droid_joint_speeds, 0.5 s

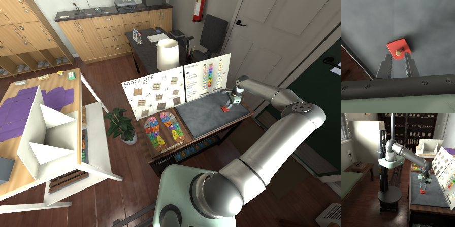R joints 49 68 60 78 -60 67 -84, 635 -178 61, 0 0 -100, 98 20 0, 25. Torso joints 492. Base. Head 10 54. Camera 4 162 734, 58 10 -81, 17 -99 0

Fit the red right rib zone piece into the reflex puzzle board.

[-0.02, 0.04, -0.04, -0.01, -0.02, -0.05, 0.00, 0.77, 0.000, 0.000, 0.000, 0.000, 0.00, 0.00]
